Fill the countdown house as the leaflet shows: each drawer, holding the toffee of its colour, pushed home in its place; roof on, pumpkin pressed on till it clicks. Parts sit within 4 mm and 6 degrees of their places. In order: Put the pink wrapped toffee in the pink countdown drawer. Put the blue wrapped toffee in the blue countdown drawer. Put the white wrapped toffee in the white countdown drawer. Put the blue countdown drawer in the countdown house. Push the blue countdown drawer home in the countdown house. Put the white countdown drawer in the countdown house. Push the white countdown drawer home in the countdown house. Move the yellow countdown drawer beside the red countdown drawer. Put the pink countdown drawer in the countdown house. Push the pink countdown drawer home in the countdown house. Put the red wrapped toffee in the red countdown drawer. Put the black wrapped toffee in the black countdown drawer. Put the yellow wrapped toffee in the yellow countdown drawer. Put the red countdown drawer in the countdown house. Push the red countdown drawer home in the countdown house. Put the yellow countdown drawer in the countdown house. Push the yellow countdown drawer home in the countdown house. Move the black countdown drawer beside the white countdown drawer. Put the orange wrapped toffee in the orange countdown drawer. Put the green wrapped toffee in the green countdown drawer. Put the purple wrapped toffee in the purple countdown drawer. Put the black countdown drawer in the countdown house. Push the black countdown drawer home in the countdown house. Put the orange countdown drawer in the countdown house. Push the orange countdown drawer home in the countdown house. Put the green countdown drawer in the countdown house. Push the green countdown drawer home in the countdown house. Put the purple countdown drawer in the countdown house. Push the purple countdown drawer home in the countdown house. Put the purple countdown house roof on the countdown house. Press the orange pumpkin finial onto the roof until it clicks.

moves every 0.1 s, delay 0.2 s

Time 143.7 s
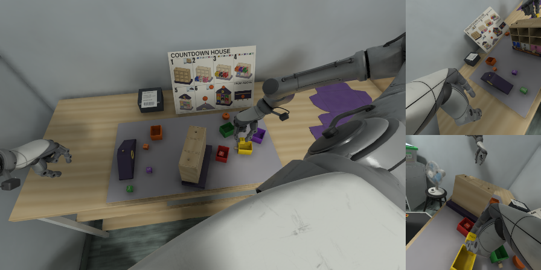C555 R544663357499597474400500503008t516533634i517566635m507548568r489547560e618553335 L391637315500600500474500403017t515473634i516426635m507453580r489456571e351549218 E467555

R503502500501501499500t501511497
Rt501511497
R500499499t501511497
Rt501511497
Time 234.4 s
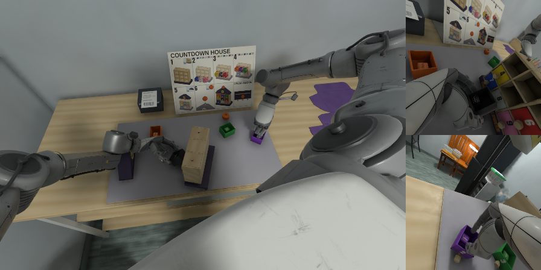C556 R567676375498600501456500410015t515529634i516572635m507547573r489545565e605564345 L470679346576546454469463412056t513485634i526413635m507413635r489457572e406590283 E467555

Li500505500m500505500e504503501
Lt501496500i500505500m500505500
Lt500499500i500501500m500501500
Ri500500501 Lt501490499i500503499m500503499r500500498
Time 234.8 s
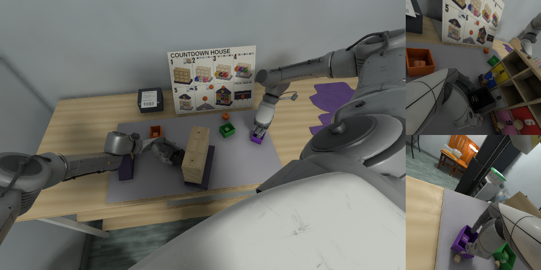C556 R567675375498600501456500410015t515529634i516572635m507547573r489545565e605563345 L471679345576546454469463413048t513482634i526418635m507418635r489457572e406591282 E467555

Lt501481497i499507499m500507498r500500497
Lt502476495i499510498m499510497r500500497
Lt501478496i499511498m499511497r500500497
Ri499500499 Lt502477496i499513498m499513497r500500497
L499496498t501478496r500500497
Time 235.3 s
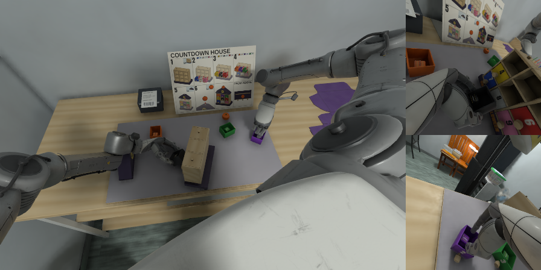C556 R567675375498600501456500410014t515529634i517572636m507547573r489545565e605563345 L471679345576546454469463413045t514480634i526419635m507418635r489456569e406591282 E467555

L499493498500500501500t501477495m500512497r500500497
Ri500501500 L498490498501501502500t502477495r500499497
L498487498503501502500t502476495i499511498r500499497
L498484499506502505500t501476495r500499497
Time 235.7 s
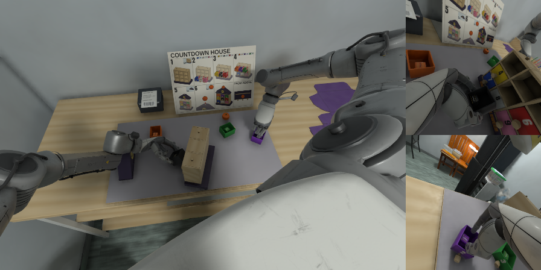C556 R567675375498600501456500410014t515529634i516572635m507547573r489545565e605563345 L471677345575547453469463413045t513480634i526420635m507419635r489456565e405590283 E467555

L499484498509503508500t501477495
L500485498511503510500t501477495r500499498
L500486498511503511500t501477495
L500486497512503511500t501476495r500499499
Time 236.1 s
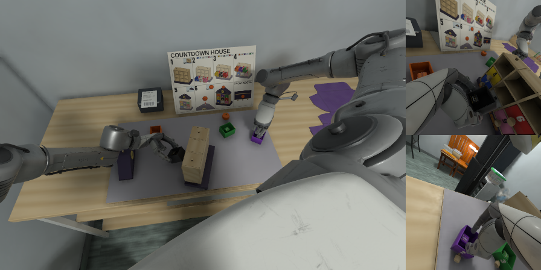C556 R567675375498600501456500410014t515529634i516572635m507547573r489545565e605563345 L470672345569558457469469410045t513480634i526420635m507419635r489455562e399582283 E467555

L501486497512503511500t501476495r499499499
L500486497512502512500t501477495
L501486497512502512500t501477495
L501487497512501512500t501477495
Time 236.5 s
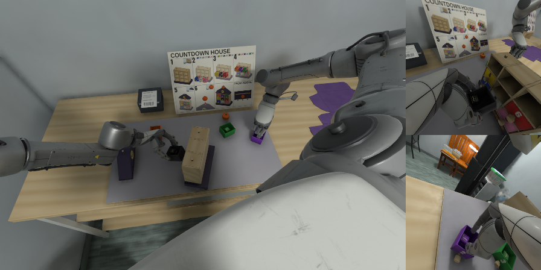C556 R567675375498600501456500410015t515529634i516572635m507547573r489545565e605563345 L470667345555577467470481407045t513480634i526420635m507419635r489454560e393572283 E467555

L501487497512501512500t501476495
L501487496511501512500t501476495
L501488496510500511500t501477495
L500491498508499507500t501477495
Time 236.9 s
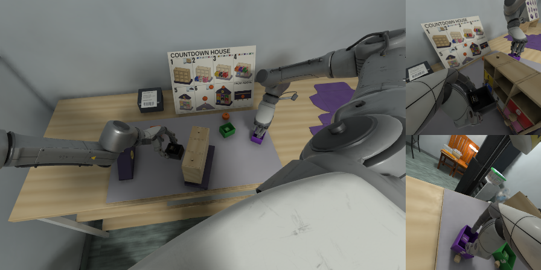C556 R567675375498600501456500410015t515529634i516572635m507547573r489545565e605563345 L470662345539590482471493404045t513480634i526420635m507419635r488454560e390564283 E467555

L500495498505500504500t501477495
L500497498502500503500t501476495
Lt501476495
Lt501476495
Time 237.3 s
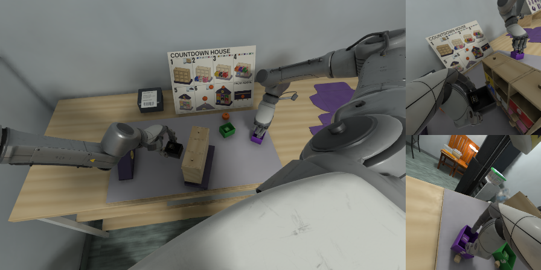C556 R567675375498600501456500410015t515529634i516572635m507547573r489545565e605563345 L469659345530595492472500404045t513480634i526420635m507419635r488454560e390559284 E467555

Lt501477495
L500499498501500500500t501477495
Lt501476495
Lt501476495
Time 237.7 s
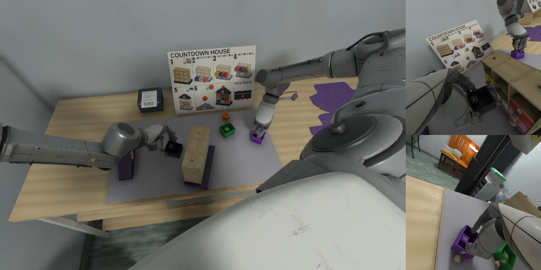C556 R567675375498600501456500410015t515529634i516572635m507547573r489545565e605563345 L469659345529595492472500404045t513480634i526420635m507419635r488454560e391558285 E467555

Lt501476495
L500500499499500499500t501477495
L502501499498501497500t501477495
L504502498496502494500t501476495
L504503499495502492500t501476495
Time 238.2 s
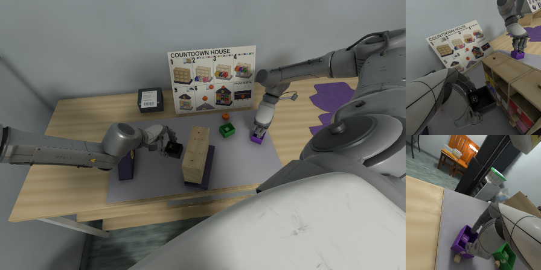C556 R567675375498600501456500410015t515529634i516572635m507547573r489545565e605563345 L470659345530595491472500404045t513480634i526420635m507419635r488454560e390558285 E467555

L505503499494501491500t501476495
L505504499494501492500t501477495
L504503499496501494500t501477495
L503501498498501496500t501476495
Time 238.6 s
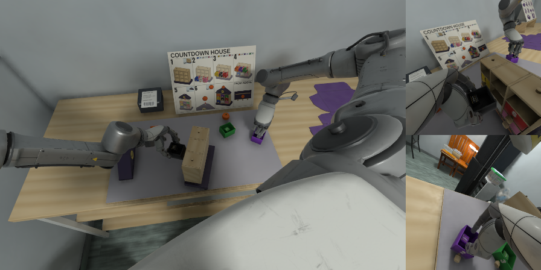C556 R567675375498600501456500410015t515529634i516572635m507547573r489545565e605563345 L472661345540590482470495405045t513480634i526420635m507419635r488454560e390563283 E467555

L501499498499500498500t501476495
Lt501476495
Lt501476495
L500500499t501476495
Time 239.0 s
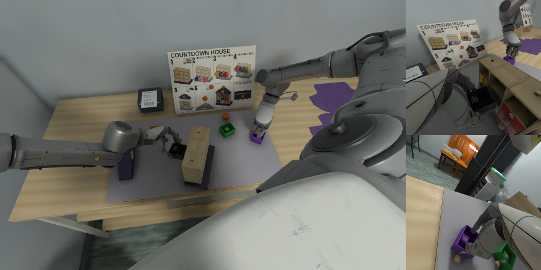C556 R567675375498600501456500410015t515529634i516572635m507547573r489545565e605563345 L474662344544587479468493405045t513480634i526420635m507419635r488454560e390566282 E467555

Lt501476495
L500499498t501476495
Lt501476495
L502499499t501476495
L504500499t501476495
L505500498t501476495
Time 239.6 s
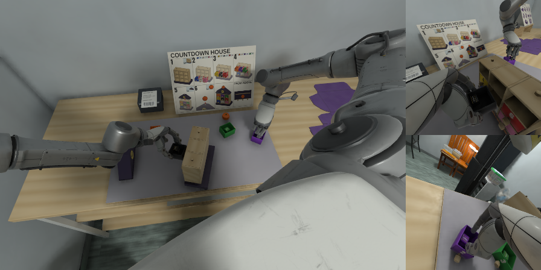C556 R567675375498600501456500410015t515529634i516572635m507547573r489545565e605563345 L474662344544587479469493405045t513480634i526420635m507419635r488454560e390567282 E467555

L504500498t501476495
L503501499t501476495
L501503500t501476495
L500504500t501476495
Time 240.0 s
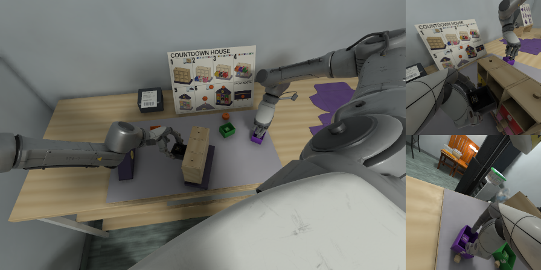C556 R567675375498600501456500410015t515529634i516572635m507547573r489545565e605563345 L476662344544587479469493405045t513480634i526420635m507419635r488454560e391567283 E467555

L501504500t501476495
L503501499500500501500t501476495
L504498497501499503500t501476495
Ri500501501 L506495496502498504500t501476495
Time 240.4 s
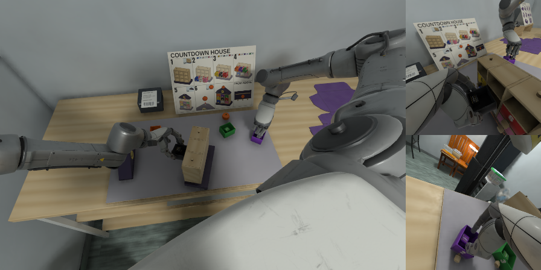C556 R567675375498600501456500410015t515529634i516572635m507547573r489545565e605563345 L476664345544587479469493405045t513480634i526420635m507419635r488454560e392569283 E467555

L507494496501498505500t501476495
L507494496501497506500t501476495
L508495495502496506500t501476495
L509496494502496505500t501476495e515485512
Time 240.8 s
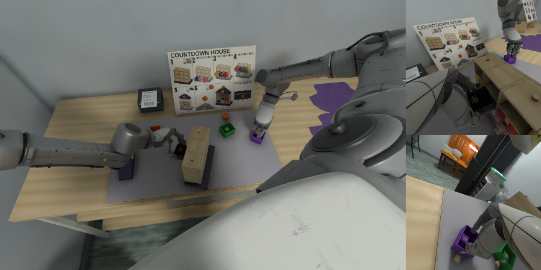C556 R567675375498600501456500410015t515529634i516572636m507547573r489545565e605563345 L478663344540590481471493405045t513480634i526420635m507419635r488454560e394565286 E467555

Ri500501500 L508496494501497504500t501476495e516486512
Lt501476495e510493507
L501498498500500501500t501477495
L499499498t501477495
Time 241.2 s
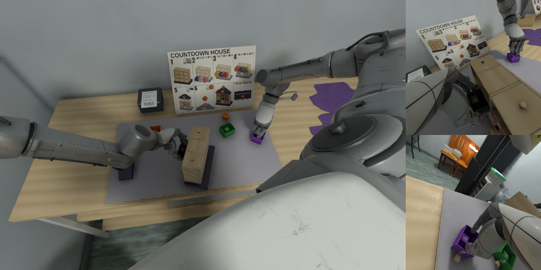C556 R567675375498600501456500410014t515529634i516572636m507547573r489545565e605563345 L482662343534593485477493403045t514480634i526420635m507419635r488454560e399559290 E467555

Ri499501499 L499499498500500500500t501477495
L500499498t501477495
Lt501477495
Ri500500501 Lt500488498i499506499m500506499
